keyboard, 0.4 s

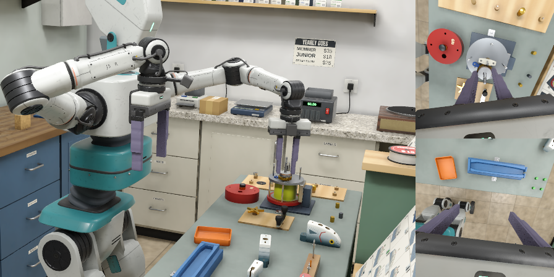R -120 383 1358, 0 100 0, -33 0 -94, 128. L 280 524 1809, 0 100 0, 100 0 5, 36. Base. Camera 654, 1 23 97, 100 -5 0

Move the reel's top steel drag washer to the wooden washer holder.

L> r17 w1 e8 x1
